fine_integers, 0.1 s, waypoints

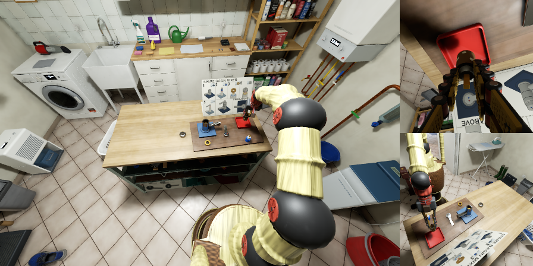R 789 -9 1009, 34 -1 -94, 0 100 -1, 22. Camera 51 205 1737, 57 11 -81, 19 -98 0
78880,-897,100934,7,27919,-90,2194

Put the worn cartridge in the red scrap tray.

79864,-702,98934,6,27923,-77,122
